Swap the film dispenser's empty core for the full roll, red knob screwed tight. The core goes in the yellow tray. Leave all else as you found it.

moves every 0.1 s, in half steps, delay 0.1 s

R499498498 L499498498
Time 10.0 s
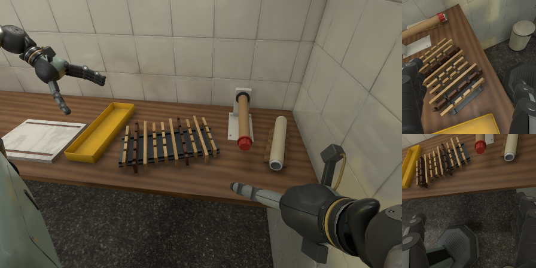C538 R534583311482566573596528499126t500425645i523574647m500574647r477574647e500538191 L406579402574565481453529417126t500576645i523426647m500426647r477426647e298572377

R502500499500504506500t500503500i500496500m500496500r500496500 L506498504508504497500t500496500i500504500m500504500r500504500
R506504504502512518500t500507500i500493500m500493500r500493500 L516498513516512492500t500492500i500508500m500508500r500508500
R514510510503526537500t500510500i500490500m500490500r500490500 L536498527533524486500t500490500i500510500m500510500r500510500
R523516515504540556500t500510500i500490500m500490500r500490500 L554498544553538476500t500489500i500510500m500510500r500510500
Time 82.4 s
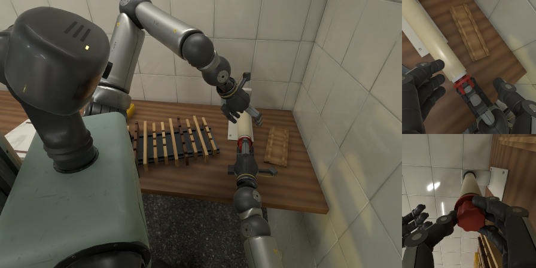C538 R540625395514499599493600502032t500478644i523514645m500527647r477515645e538639248 L538600401550582528566485427072t500545645i523456647m500456646r477456647e451524429

R503498501517500622500
R503498501518502624500
R501498502518502619500
R501498502519502621500
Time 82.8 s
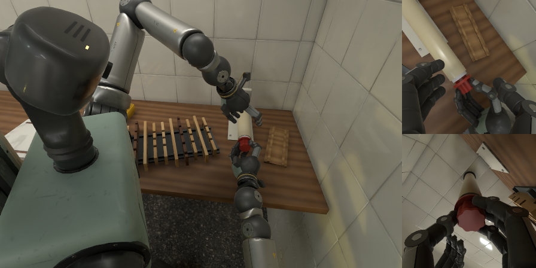C538 R541626395514500599418556512032t500478644i523514645m500527647r477515645e531647250 L538600401550582528566485427072t500545645i523456647m500456646r477456647e451524429

R501498502516500620500
R501498502517500622500
R501498502517502622500i500495498m500474491e466530519
R501498502516502620500
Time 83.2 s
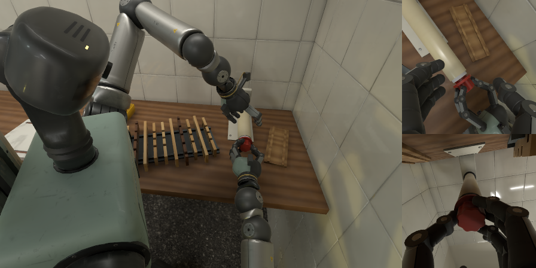C538 R541627395513500599405471513032t500478644i523514645m500527647r477515645e524654252 L538600401550582528566485427072t500545645i523456647m500456646r477456647e451524429

R499498503516502620500
R499498503516502620500
R499498503517502622500
R499498503515502622500t500525489
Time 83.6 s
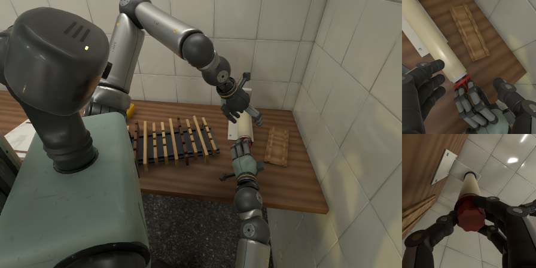C538 R540627395513500599462407505032t500478644i523513645m500527647r477515645e514661257 L538600401550582528566485427072t500545645i523456647m500456646r477456647e451524429

R499498503515500622500
R499498503516500620500
R497496503515502622500
R497496503514502620500
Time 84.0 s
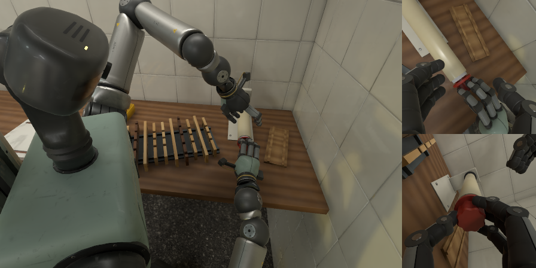C538 R540627395512500599548413494032t500478644i523513645m500527647r477515645e504666263 L538600401550582528566485427072t500545645i523456647m500456646r477456647e451524429

R497496503515500622500
R497496503517500622500
R497494503517500622500
R497494503515498612500
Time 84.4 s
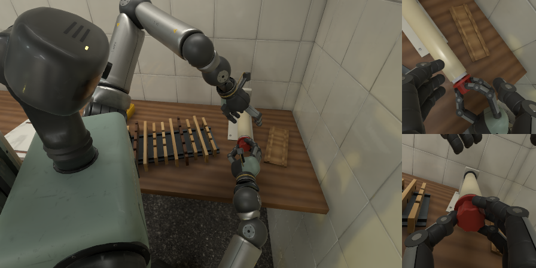C538 R540626395513499599598484487032t500478644i523513645m500527647r477515645e493669272 L538600401550582528566485427072t500545645i523456647m500456646r477456647e451524429

R497496503509498571500
hold
hold
hold
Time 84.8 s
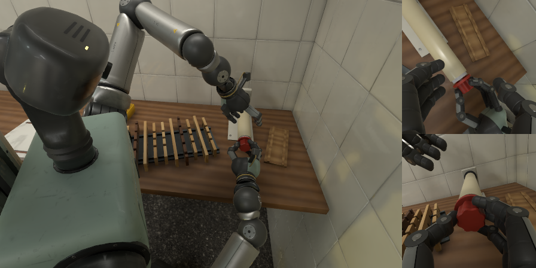C538 R540626395513499599598515488032t500478644i523513645m500527647r477515645e490669275 L538600401550582528566485427072t500545645i523456647m500456646r477456647e451524429

R500498500503500526500t500513496i500497500m500486497r500496499
R503498497507500553500t500499500i500499500m500499500r500499500
R505498496507500561500i500501500m500501500r500501500
R503498497505500556500
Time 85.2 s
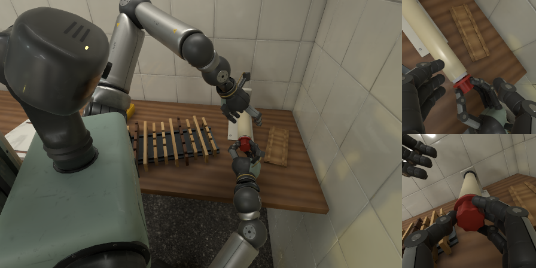C538 R540626395513499599589544489035t500475645i523513645m500528647r477516645e487669278 L538600401550582528566485427072t500545645i523456647m500456646r477456647e451524429

Rt500501500i500502500m500501500r500502500
R499498498500500494500t500500499i500503500m500501500r500502500
R499500498495500451500t500496499i500507500m500505500r500506500
R499500498488500415500t500492500i500517501m500508500r500514501
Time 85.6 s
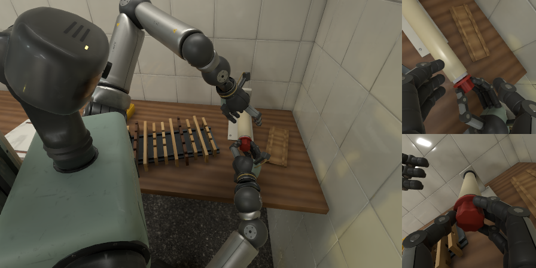C538 R540626395513499599591541488038t500474645i523516645m500530647r477518645e487669278 L538600401550582528566485427072t500545645i523456647m500456646r477456647e451524429

R499500498487500394500t500489499r500514501
R499498496486500386500t500490500i500511501m500504499r500510501
R499500496485500382500t500496500i500505501m500500499
R499498496485500382500t500500501m500498500
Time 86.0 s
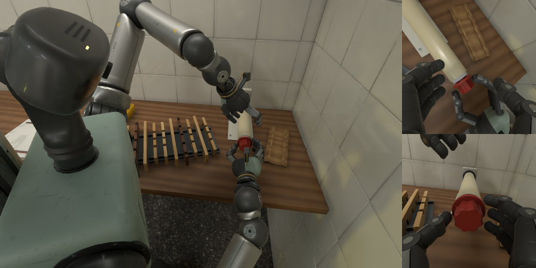C538 R541626395513500599591460488054t500464644i523531646m500536647r477531646e497668269 L538600401550582528566485427072t500545645i523456647m500456646r477456647e451524429

R499498498486500380500m500497500
R499498498485498382500t500502500i500501500
R499498498485498382500
R499498496485500382500t500501500
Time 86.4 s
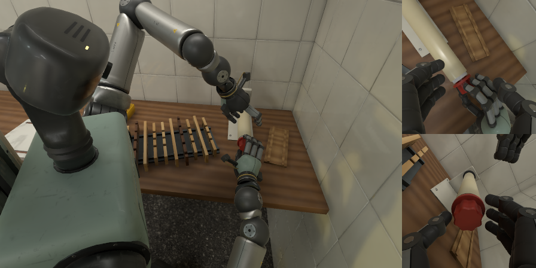C538 R541626395513500599525403496050t500465645i523532647m500533647r477532646e507664261 L538600401550582528566485427072t500545645i523456647m500456646r477456647e451524429

R497500497485500382500
R497498499484500380500
R499498498484500380500
R499498498486498380500
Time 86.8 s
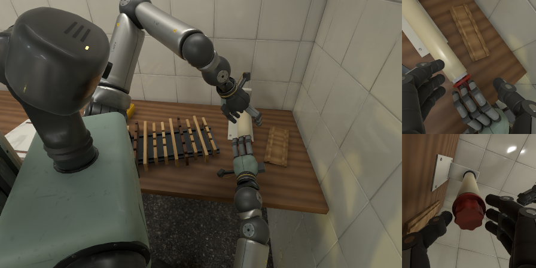C538 R541626395514500599442419508050t500466645i523533647m500533647r477532646e517659256 L538600401550582528566485427072t500545645i523456647m500456646r477456647e451524429

R499498498484498380500
R499498498485500382500
R499498496485500382500
R499500496485500384500
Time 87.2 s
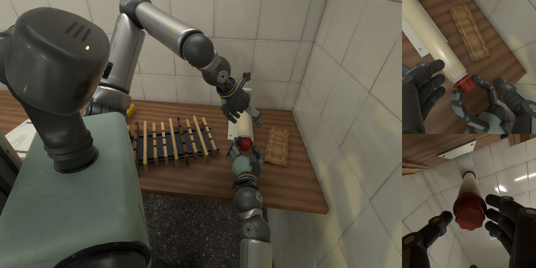C538 R541626395513500599401495513050t500466645i523533647m500533647r477532646e526653251 L538600401550582528566485427072t500545645i523456647m500456646r477456647e451524429

R499498498484500380500
R499498498485500382500
R497498499485498382500
R499500498485498388500
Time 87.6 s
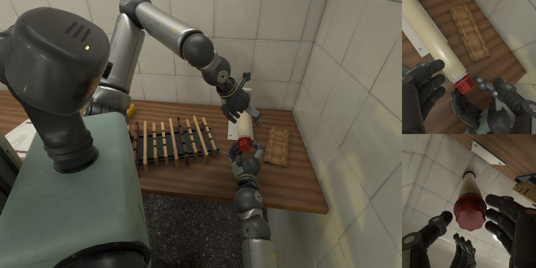C538 R541626395513499599435575509050t500466645i523533647m500533647r477532646e533646249 L538600401550582528566485427072t500545645i523456647m500456646r477456647e451524429

R499498498491500429500
hold
hold
hold
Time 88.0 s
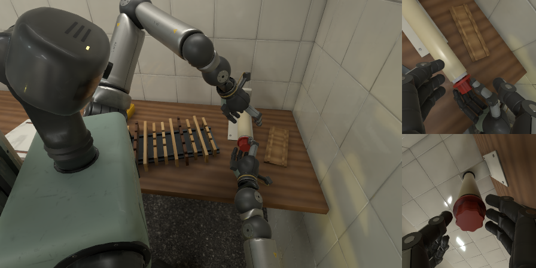C538 R541626395513499599461592506050t500466645i523533647m500533647r477532646e536643248 L538600401550582528566485427072t500545645i523456647m500456646r477456647e451524429

R498500501495500457500t500502500i500498500m500498500r500499500
R498500501487500413500t500505500i500495500m500495500r500495500
R497500499485500388500t500509500i500491500m500492500r500492500
R497498499486498392500t500505500i500495500m500495500r500496500
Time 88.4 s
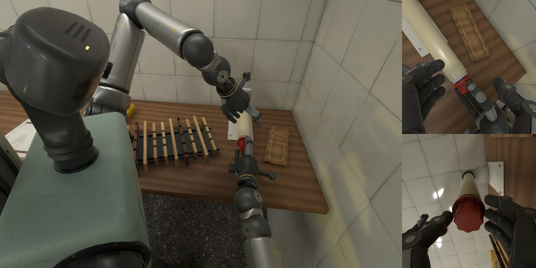C538 R540626395513499599513599499042t500469645i523528647m500529647r477528646e539639248 L538600401550582528566485427072t500545645i523456647m500456646r477456647e451524429

R499498498490500431500t500505500i500495500m500495500r500496500
R499498498498500482500t500500499i500496500m500495500r500496501
R497500499506500545500t500501500i500499500m500499500r500499501
R497500499513500593500t500513496i500495498m500494498r500496499
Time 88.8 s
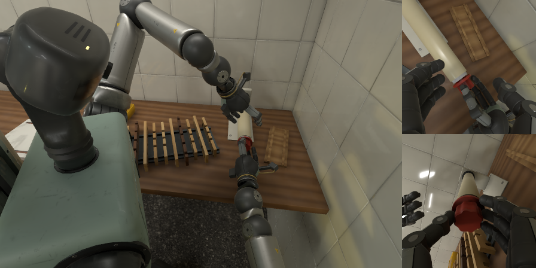C538 R541626395513500599528596497037t500471645i523523647m500525647r477524647e540637248 L538600401550582528566485427072t500545645i523456647m500456646r477456647e451524429

R497498499516500613500t500526490i500489496m500488496r500490496e475530503
R497498499516500620500t500532486i500485495m500484495r500486495
R497500499516500620500t500527488i500490497m500483495r500490497
R497504497516500620500t500524490i500494499m500478494r500492498
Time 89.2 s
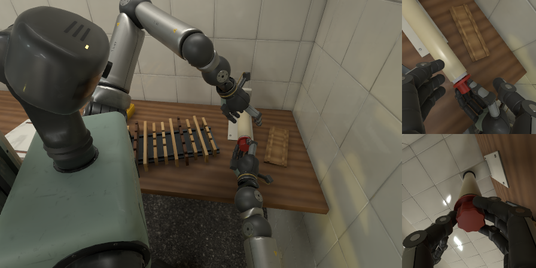C538 R541626395513499599445583508032t500477644i523513643m500527646r477517644e534644249 L538600401550582528566485427072t500545645i523456647m500456646r477456647e451524429

R495502498516500620500t500521492i500498500m500481495r500494499
R495500498514500620500t500518494i500499500m500483496r500496499
R495500498516500620500t500516495i500501500m500487497r500497499
R495498498517502622500t500514495r500498499
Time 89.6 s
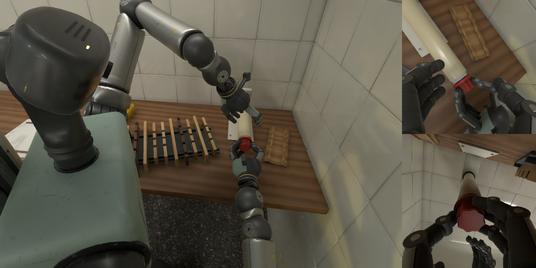C538 R541626395513500599401509513032t500477644i523514644m500527647r477517645e527652251 L538600401550582528566485427072t500545645i523456647m500456646r477456647e451524429

R495496498516502620500t500512496i500501501m500488497r500499500
R496496499516500620500t500511497i500501501r500499500
R496494499516500620500t500510497i500502501m500486497
R497494499515502618500t500509497m500487497r500501500
